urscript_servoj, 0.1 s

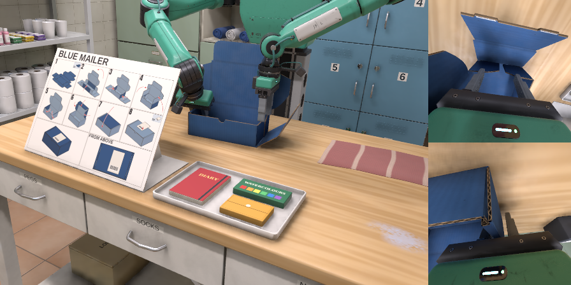R joints 79 20 -106 69 -69 92 44, 566 -118 30, -55 -3 -84, 5 -100 0, 26. L joints 100 24 -124 99 94 -59 -17, 575 105 84, 3 0 -100, 100 3 3, 68. Torso joints 662. Base. Camera 1708 417 468, -85 -36 -39, -41 91 4
servoj([1.3772, 0.3435, -1.8417, 1.1986, -1.2036, 1.6002, 0.7667]) # right
rq_move(195) # right
servoj([1.7537, 0.4244, -2.1617, 1.7217, 1.6460, -1.0276, -0.3026]) # left
rq_move(97) # left
set_torso([0.662])
set_base([0.000, 0.000, 0.0000])

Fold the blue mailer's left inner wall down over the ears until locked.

servoj([1.3802, 0.3340, -1.8365, 1.1794, -1.1789, 1.6384, 0.7629]) # right
servoj([1.7417, 0.4207, -2.1786, 1.7275, 1.6117, -1.0080, -0.2819]) # left
rq_move(92) # left
set_base([0.000, 0.000, -0.0001])
